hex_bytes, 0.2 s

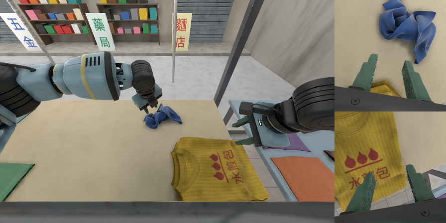R 241 324 218, -16 93 34, 6 -33 94, 49. L -77 366 390, 0 95 32, 76 -21 62, 40. Base. Head 0 45. Camera 1397, 0 71 71, 100 0 0

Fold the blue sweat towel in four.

8007FC7E97E88047FF8CE8108187F67E180F830A25800800800800800
